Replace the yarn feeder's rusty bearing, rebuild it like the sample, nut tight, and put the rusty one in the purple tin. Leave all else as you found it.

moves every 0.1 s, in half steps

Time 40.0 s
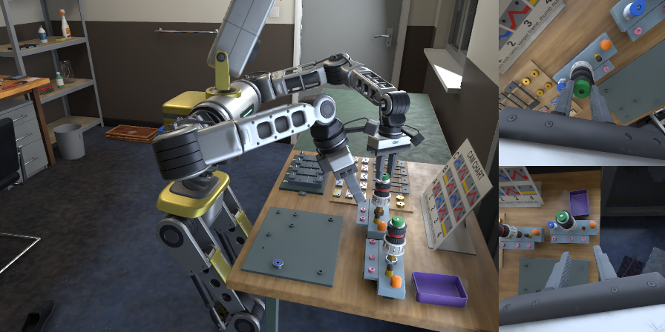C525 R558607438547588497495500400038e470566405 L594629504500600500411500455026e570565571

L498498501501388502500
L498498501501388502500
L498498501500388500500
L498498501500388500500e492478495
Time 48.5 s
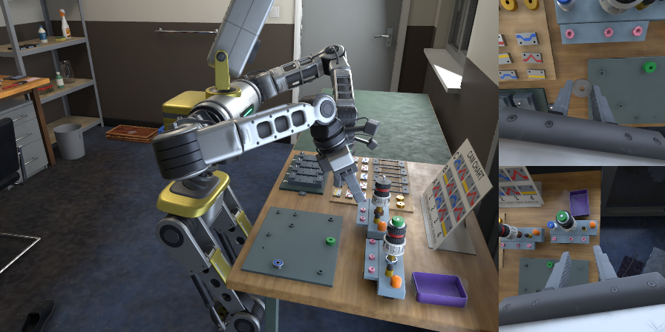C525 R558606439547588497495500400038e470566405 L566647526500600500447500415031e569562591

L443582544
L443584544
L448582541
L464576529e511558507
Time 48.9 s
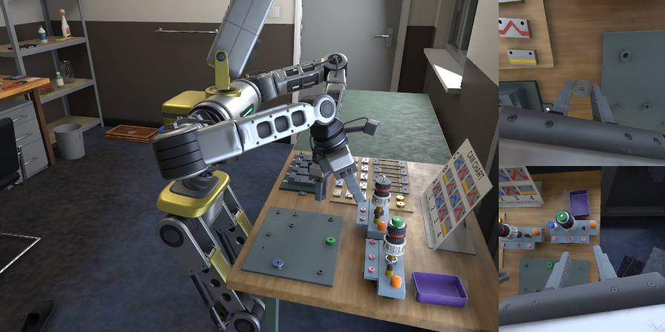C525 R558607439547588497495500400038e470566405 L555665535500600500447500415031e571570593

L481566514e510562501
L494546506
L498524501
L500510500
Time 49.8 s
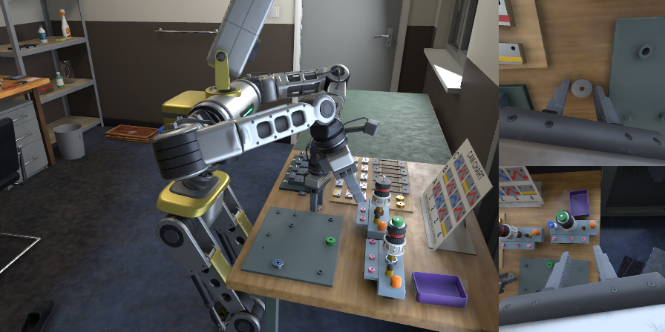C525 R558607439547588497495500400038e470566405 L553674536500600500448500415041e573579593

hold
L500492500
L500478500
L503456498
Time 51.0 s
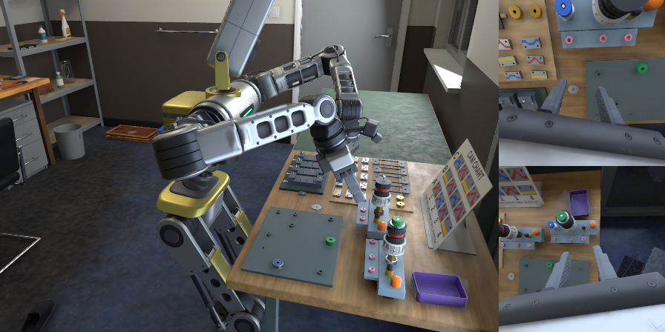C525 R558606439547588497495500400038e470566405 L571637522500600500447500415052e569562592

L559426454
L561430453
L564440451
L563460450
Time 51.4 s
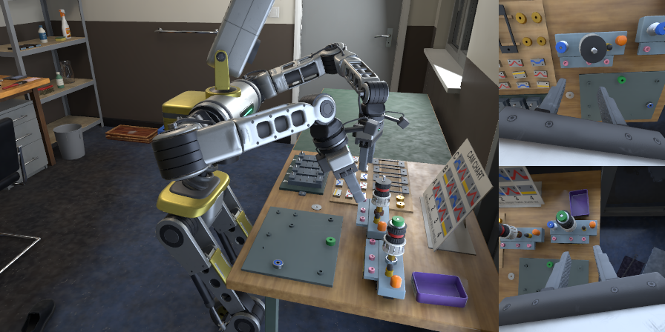C525 R558606439547588497495500400038e470566405 L585623511500600500447500415052e569559583

L563484450
L553508460500500500503
L534530475
L516546488
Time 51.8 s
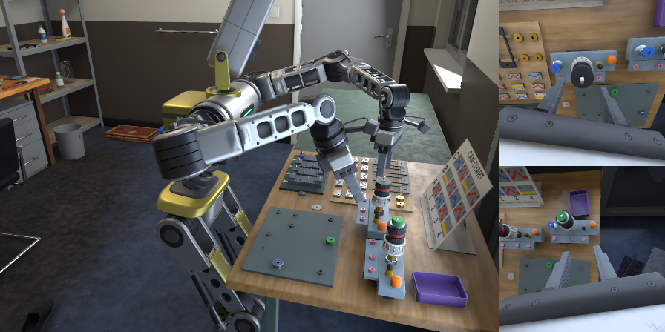C525 R558607438547588497495500400038e470566405 L593625504499600500447500415055e569563572

L507556496
L503550501
L500532500
L500516500
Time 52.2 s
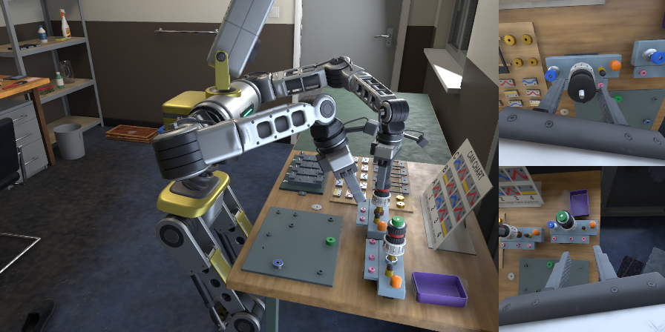C525 R558606439547588497495500400038e470566405 L594635504500600500447500415055e571568571

hold
hold
hold
L500500500500500500477
hold
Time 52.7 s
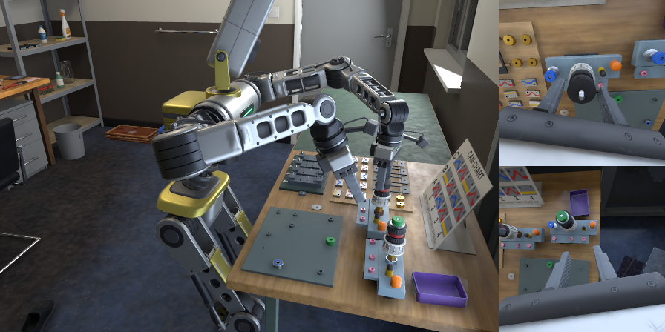C525 R558607438547588497495500400038e470566405 L594635504500600500447500415055e571568571

hold
hold
L498490501
L498474501
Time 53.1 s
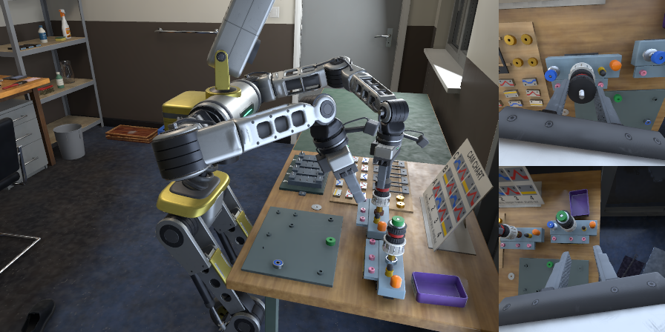C525 R558607438547588497495500400038e470566405 L594634504500600500447500415041e571568571

L498454501
L496436498e488464500
L482440494
L459460487
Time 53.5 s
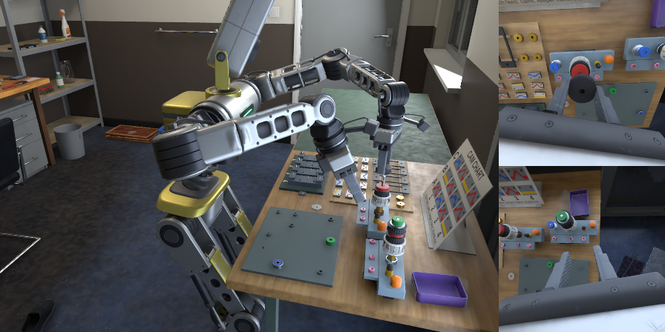C525 R558607439547588497495500400038e470566405 L593623503500600500447500415040e569562571

L438492479
L422520473
L416548474500500500490
L420568476
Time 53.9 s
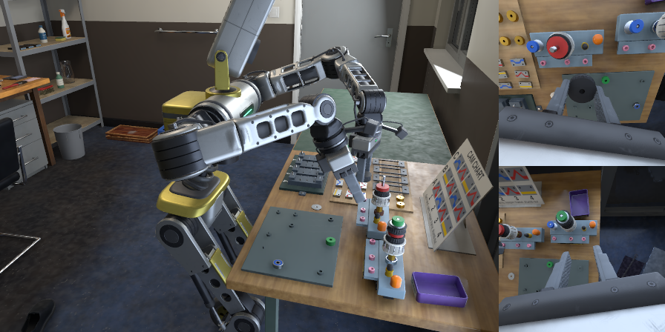C525 R558607438547588497495500400038e470566405 L577626498500600500447500415040e568560569

L424580476
L427584477
L427584477500500500500
L427584477
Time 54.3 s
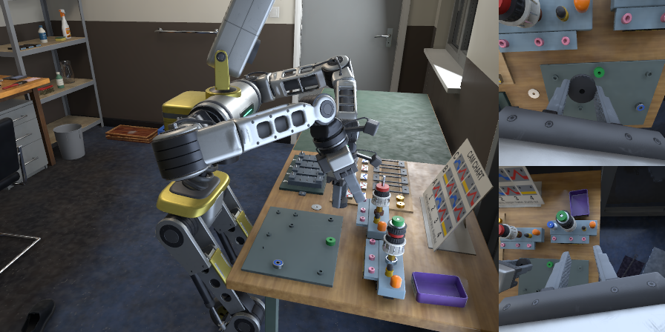C525 R558606439547588497495500400038e470566405 L559646493500600500447500415040e568566561

L429584476
L430584477
L442580482
L463572490e488536461
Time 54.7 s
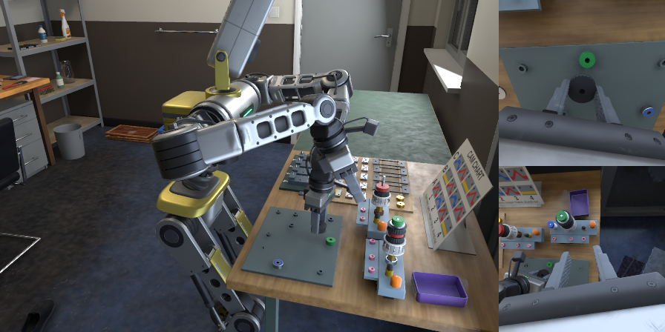C525 R558606438547588497495500400038e470566405 L546664488500600500447500415040e566574550

L482556494e492528475
L496536498
L500518500
L500506500
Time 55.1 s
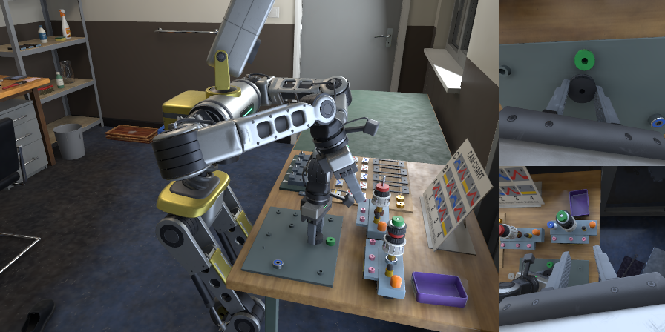C525 R558606439547588497495500400038e470566405 L545671488500600500447500415040e564579547

hold
hold
L500500500500500500513
hold
hold
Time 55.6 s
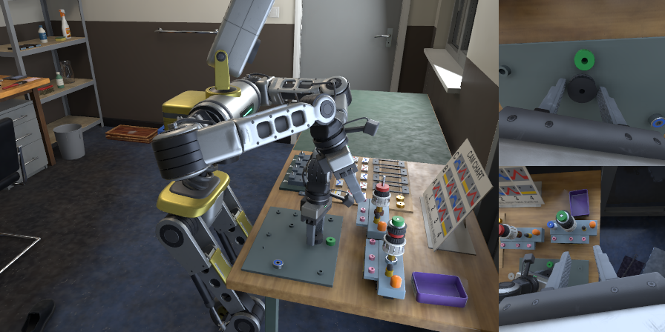C525 R558607438547588497495500400038e470566405 L545671488500600500447500415053e564579547

hold
L500492500
L500478500
L506456501
L517434504
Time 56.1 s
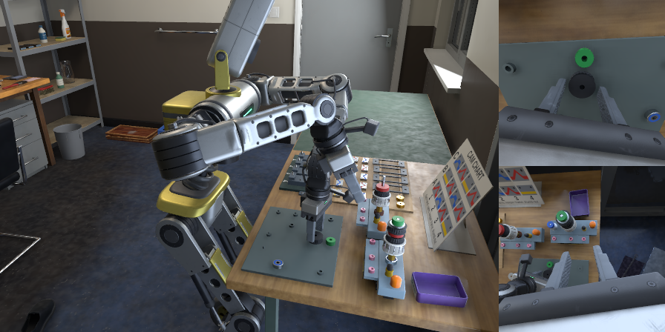C525 R558607438547588497495500400038e470566405 L545666488500600500447500415053e565576548

L535422511
L554422519
L565424521500500500497
L570426523
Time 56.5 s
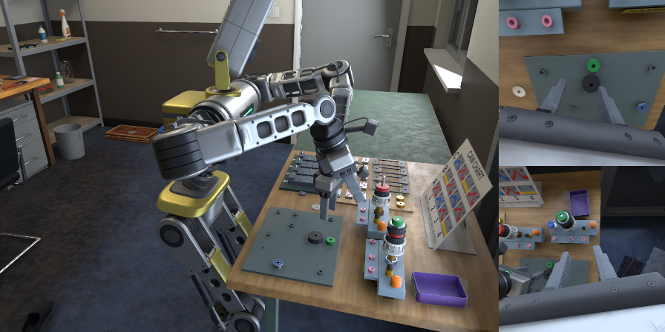C525 R558607439547588497495500400038e470566405 L555649491500600500447500415050e567568557

L571426524
L572424522
L572424522
L570426523
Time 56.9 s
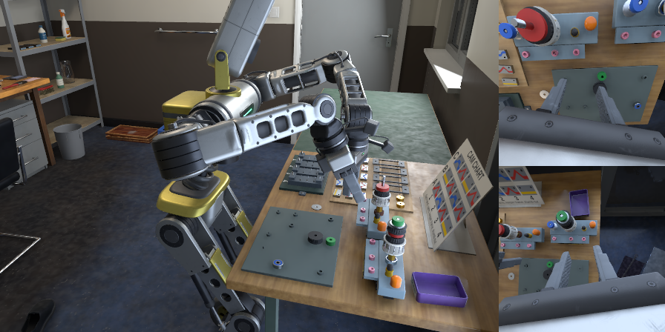C525 R558607438547588497495500400038e470566405 L571633496500600500447500415050e568562567

L574436525502500499497
L581452525
L580472524
L567494522
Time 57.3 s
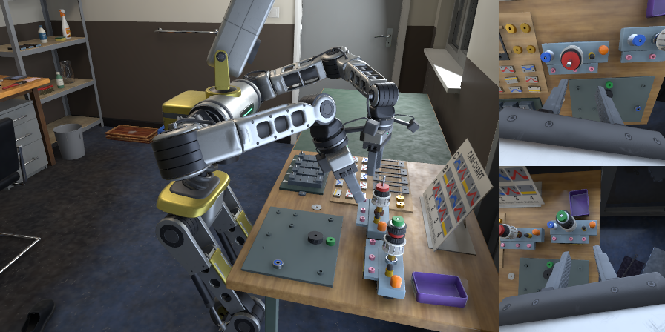C525 R558607438547588497495500400038e470566405 L587622501500600500447500415047e568561571

L548518517
L529544508
L514560503
L503564501
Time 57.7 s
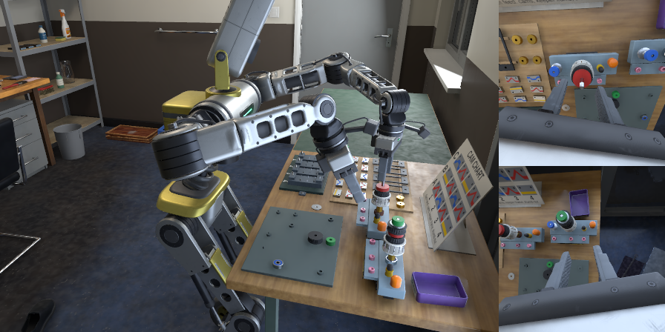C525 R558606439547588497495500400038e470566405 L594628504500600500447500415047e570566571

L500552500
L497534499e501508497
L500516500
hold
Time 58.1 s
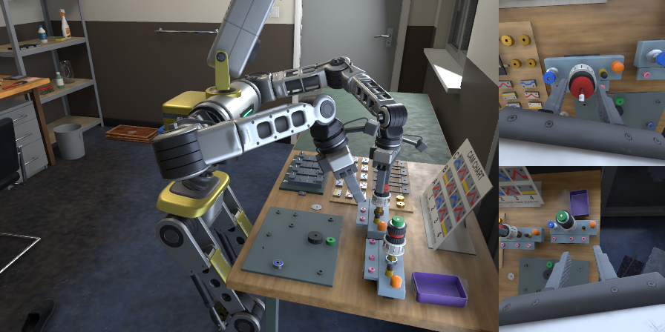C525 R558607439547588497495500400038e470566405 L594638504500600500447501415047e571568570

hold
hold
L500500500498500501478
hold
L500500500
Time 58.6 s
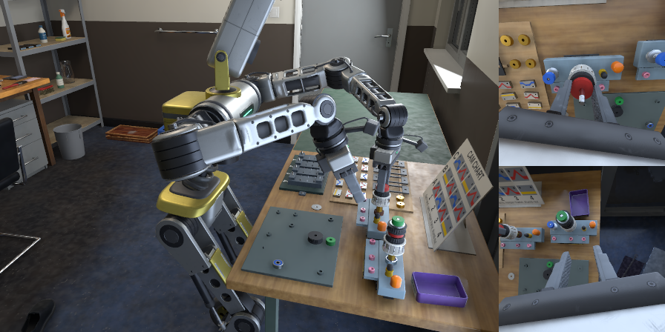C525 R558606438547588497495500400038e470566405 L594638504500600500447500415034e571569571

hold
L500490500
L500474500
L500452500
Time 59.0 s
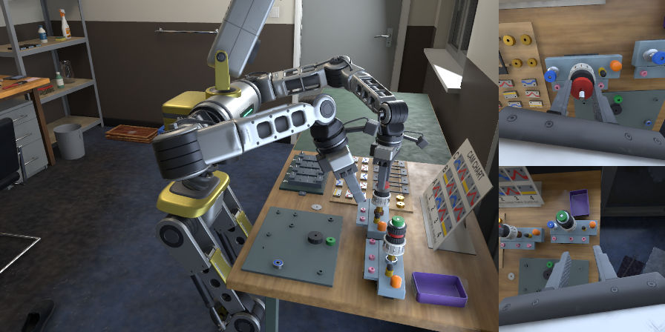C525 R558607439547588497495500400038e470566405 L594635504500600500447500415033e571568571

L498430501
L493430507
L481450519502500499490
L465478535
